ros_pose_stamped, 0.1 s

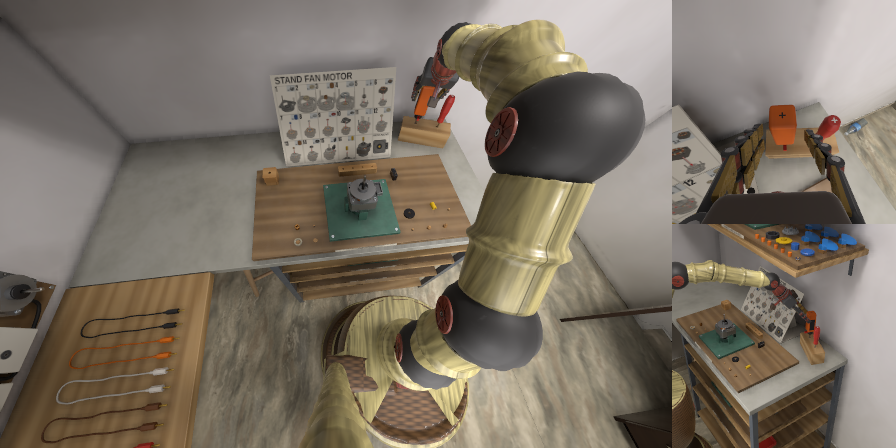R 807 -95 211, 62 -14 -77, -21 -98 0, 65. Camera 41 193 677, 47 2 -88, 3 -100 0
pose: {position: {x: 0.8066, y: -0.0947, z: 0.2111}, orientation: {x: 0.935, y: -0.101, z: 0.338, w: 0.036}}
gripper: {position: 0.0654}

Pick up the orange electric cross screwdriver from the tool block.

pose: {position: {x: 0.8241, y: -0.0986, z: 0.1882}, orientation: {x: 0.935, y: -0.098, z: 0.339, w: 0.037}}
